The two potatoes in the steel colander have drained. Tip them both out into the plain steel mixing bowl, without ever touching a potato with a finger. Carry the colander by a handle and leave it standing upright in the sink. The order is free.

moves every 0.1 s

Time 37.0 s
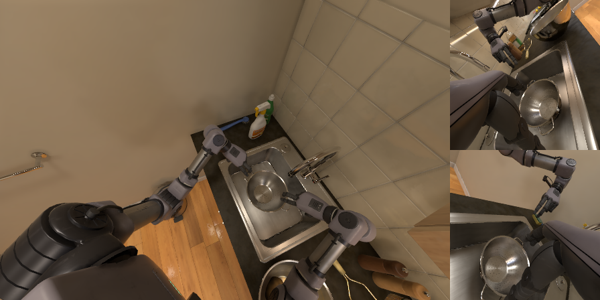C561 R572672277497598520420485559096t515488623i526604625m505606625r489540566l473538559e540648202 L513672323521598502423516561096t515512623i526394624m505394626r489460566l473462560e442649276

done
